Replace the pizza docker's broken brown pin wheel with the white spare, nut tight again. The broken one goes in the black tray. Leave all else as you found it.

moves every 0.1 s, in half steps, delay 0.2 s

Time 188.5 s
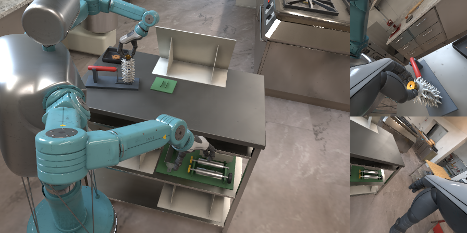C540 R531677404500600500589500546096t515488623i521606624m504606625e456609347 L461682571500600499598500517018t515470624i524436625m506437625e419624583

L500500500500498500500t499494498i500503499m500502499
L500500500500496500500t500499500i500501500m500501500
L500500500500490500500t500501500i500499500m500499500
L500500500500476500500t500501500i500498500m500498500
L500500500502438499500t500502500i500498500m500498500e481502512
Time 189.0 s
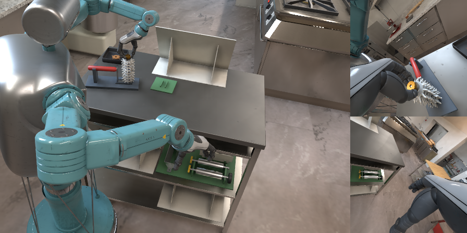C540 R531677404500600500589500546096t515488623i521606624m504606625e456609347 L461682571500600500598500520019t515470624i524435625m506437625e419624583

L501500502502402499500t500502500i500497500m500497500
L499500503500384500500t500505500i500495500m500494500e444504528
Re501506497 L498500501497380499500t500505500i500496500
L498500501499378498500
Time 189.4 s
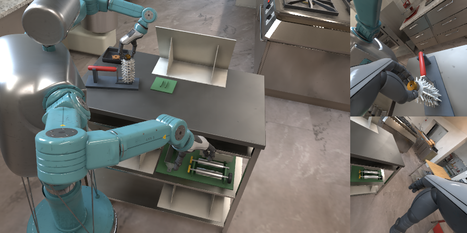C540 R531677404500600500589500546096t515488623i521606624m504606625e456609347 L461682571500600501576499565024t515473624i524433625m506434625e412625587

L498500501500378500500e395504528
L498498501500378500500
L497500499499380498500
L499500498499384498500
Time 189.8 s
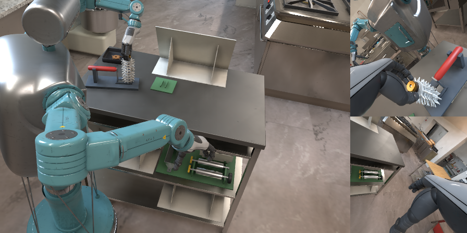C540 R531677404500600500589500546096t515488623i521606624m504606625e456610346 L461682571500600501498499600033t515477624i524429625m506430625e392626593

L499500498499388498500
L499500498499398498500
L499498498501408497500
L501498497499412498500
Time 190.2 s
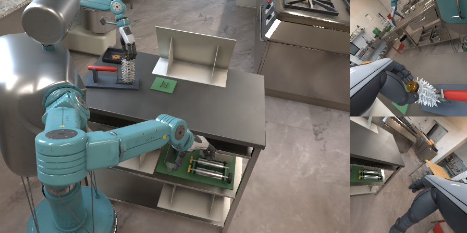C540 R531677404500600500589500546096t515488623i521606624m504606625e456610346 L461682571499600501425499566033t515477624i524429625m506429625e372630593

L501500497499412498500e477514498
L499500498499410498500
L500500500500408500500e518506505
L503498501500402500500
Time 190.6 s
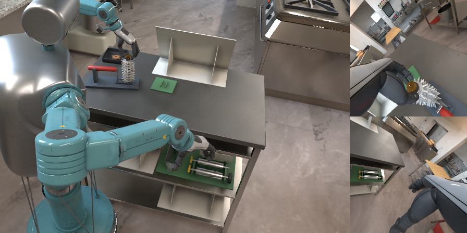C540 R531677404500600500589500546096t515488623i521606624m504606625e456610346 L460682571499600500400499508033t515477624i524429625m506429625e367632593

L503500501500396500500e571482507
L503500501502388499500
L502500499500382500500e620456491
L502500499500378500500
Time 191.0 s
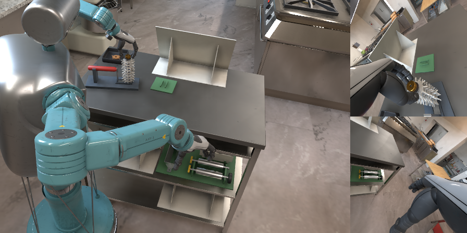C540 R531677404500600500589500546096t515488623i521606624m504606625e456610346 L460682571499600499420499440033t515477624i524429625m506429625e380629594

L502500499501376502500e627450465
L502500499502378503500e615444454
L500498500502378503500e595436445
L500500500501378502500e576448448
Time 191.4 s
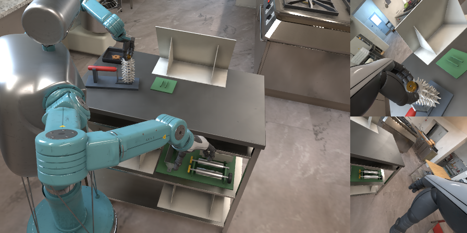C540 R531677404500600500589500546096t515488623i521606624m504606625e456610346 L461682571501600499495499400033t515477624i524429625m506429625e405619588

L501498502501386502500e559470458
L501498502501426502500
L500500500
L499500498500496500500
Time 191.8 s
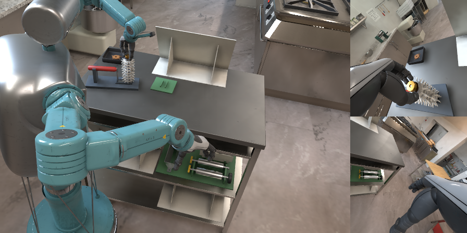C540 R531677404500600500589500546096t515488623i521606624m504606625e456610346 L461682571500600500570500428033t515477624i524429625m506429625e417612580

hold
hold
Lt500494500i500505500m500505500
hold
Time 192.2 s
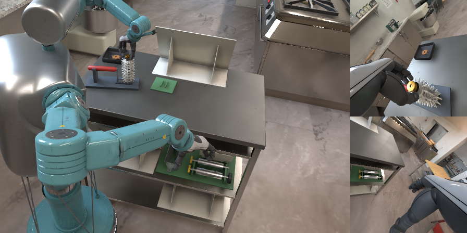C540 R531677404500600500589500546096t515488623i521606624m504606625e456610346 L461682571500600500574500432033t515477624i524429625m506429625e418612579

Li500505500m500505500
Lt500495500i500505500m500505500
Lt500498500i500501500m500502500
Lt501494498i499503499m500503498
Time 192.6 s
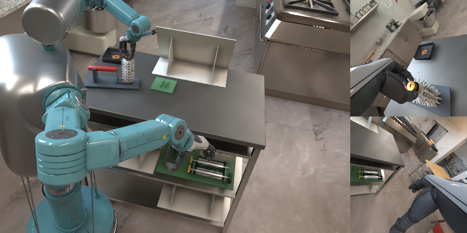C540 R531677404500600500589500546096t515488623i521606624m504606625e456610346 L461682571500600500573500432021t515471625i524435626m506435626e418612580

Lt501490497i499504499m500504498
Lt501490497i499505499
L500500500500524500500t501490497i499506498m500505498
L500500500500568500500m500506498e471490511
L500500500500602500500
L498500501500612500500e433492528
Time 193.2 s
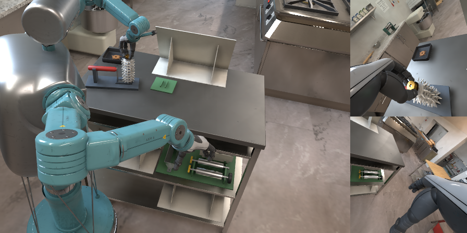C540 R531677404500600500589500546096t515488623i521606624m504606625e456610346 L461682571500600500557500418018t516469624i524436625m506436625e415612580

L500500500499612498500
L500500500500614500500
L500500500500614500500
L500500500500614500500e378562539
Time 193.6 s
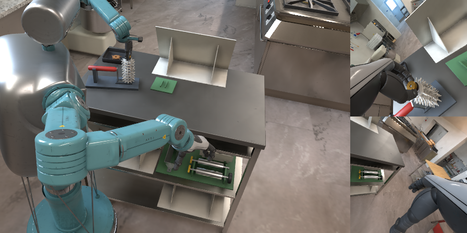C540 R531677404500600500589500546096t515488623i521606624m504606625e456610346 L461682571500600500479500402018t516469624i523436625m506437625e399613587

L500500500500612500500e380582531
L498500501500610500500t499489497i500504499
L498500501500606500500
L498500501500598500500
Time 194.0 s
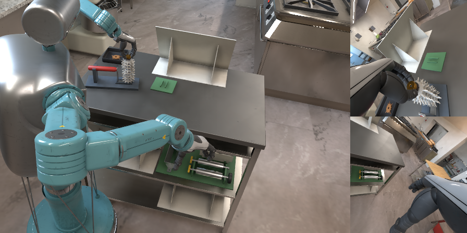C540 R531677404500600500589500546096t515488623i521606624m504606625e456610346 L461682571499600500414500448018t516470624i524436625m506437625e375627593

L499500503500592500500
L501500502498592501500
L501500502498592501500
L501500502500594500500
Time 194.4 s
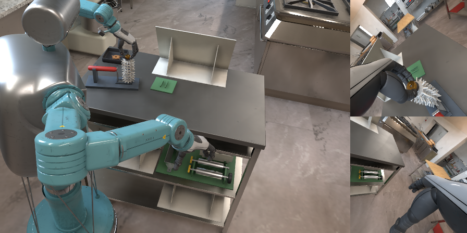C540 R531677404500600500589500546096t515488623i521606624m504606625e456610346 L461682571499600500401499515018t515469624i524436625m506437625e367633593

Re500498500 L500500500500598500500e548502508
L500500500500604500500
L500500500500610500500
L502500499500614500500
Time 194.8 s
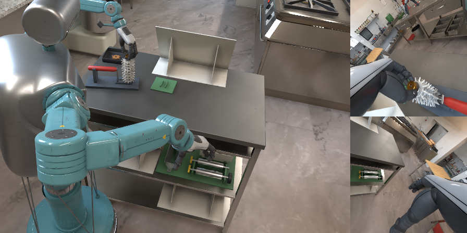C540 R531677404500600500589500546096t515488623i521606624m504606625e456610346 L461682571499600500434499575018t515469624i524436625m506437625e376633594

L502500499500614500500e601490491
L502500499500614500500
L500500500500614500500e603484475
L499500498500614500500
